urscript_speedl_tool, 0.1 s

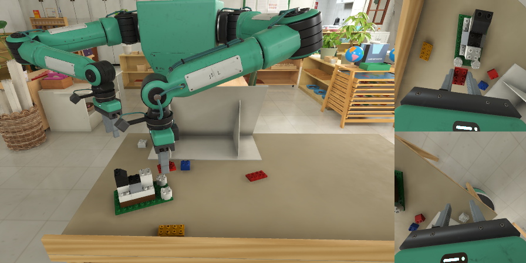R -310 364 733, 0 100 1, -72 0 70, 46. L -96 361 515, 0 100 0, -31 0 95, 31. Base. Camera 1211, -1 45 89, 100 1 0

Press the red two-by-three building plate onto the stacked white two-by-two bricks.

speedl(in_tool([0.000, 0.000, 0.000, 0.00, 0.00, 0.00]), a=5) # right
rq_move(149) # right
speedl(in_tool([0.143, 0.072, -0.035, 0.01, -0.03, -0.10]), a=5) # left
rq_move(216) # left
set_base([0.000, 0.000, 0.00])
